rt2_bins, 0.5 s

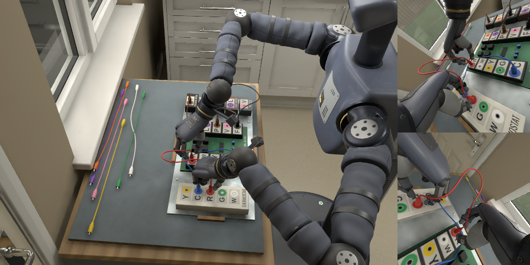R 524 106 88, -1 0 -100, 83 56 0, 22, tips 15 28 124, 24 65 125, 6 65 125, -10 40 66, -21 39 60. L 458 222 89, 0 -1 -100, -82 58 -1, 22, tips 15 -28 124, 23 -65 125, 6 -65 126, -10 -40 66, -21 -39 60. Base. Camera 445 889 977, 5 -70 -71, -100 -8 1

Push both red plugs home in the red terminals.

0 128 128 127 128 128 128 212 128 131 128 128 125 128 128 124 128 128 128 128 128 128 128 128 128 127 128 128 128 212 128 124 128 128 131 127 129 130 127 128 128 128 128 128 128 128 128 128
